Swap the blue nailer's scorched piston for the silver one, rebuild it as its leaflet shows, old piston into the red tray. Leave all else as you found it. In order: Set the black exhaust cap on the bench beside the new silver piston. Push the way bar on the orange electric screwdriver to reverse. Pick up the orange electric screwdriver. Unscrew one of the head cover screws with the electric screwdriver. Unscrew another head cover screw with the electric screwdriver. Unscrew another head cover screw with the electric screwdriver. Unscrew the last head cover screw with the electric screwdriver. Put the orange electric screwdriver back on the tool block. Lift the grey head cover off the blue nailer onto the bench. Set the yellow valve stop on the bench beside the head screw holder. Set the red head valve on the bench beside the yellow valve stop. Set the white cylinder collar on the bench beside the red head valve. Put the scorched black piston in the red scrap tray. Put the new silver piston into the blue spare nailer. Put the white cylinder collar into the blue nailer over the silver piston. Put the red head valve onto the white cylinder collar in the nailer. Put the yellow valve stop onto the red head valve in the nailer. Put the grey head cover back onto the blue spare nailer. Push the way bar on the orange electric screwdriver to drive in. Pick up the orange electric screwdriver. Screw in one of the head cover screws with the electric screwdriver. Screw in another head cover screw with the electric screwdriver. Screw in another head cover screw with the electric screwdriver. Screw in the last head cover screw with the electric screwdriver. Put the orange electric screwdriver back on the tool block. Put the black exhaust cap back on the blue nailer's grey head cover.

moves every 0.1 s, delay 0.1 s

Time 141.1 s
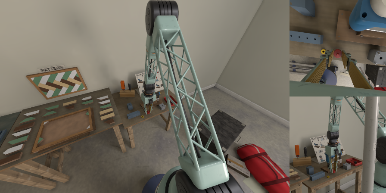C541 R511700421500600501590500543037e519504381 E482541

R502448502
R502447503
R502447504
R501446507
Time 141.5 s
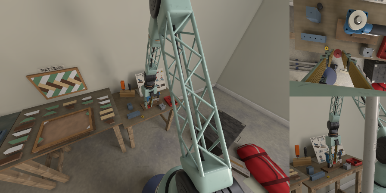C541 R511677422500600501590500543037e522488367 E482541

R500448512
R497456524
R494466536
R491480546
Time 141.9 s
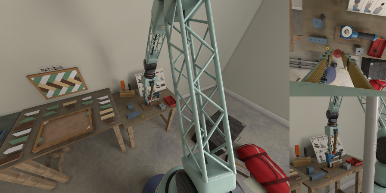C541 R511657431500600500590500543037e525481359 E482541

R490492550
R490501546
R492506537
R495511522
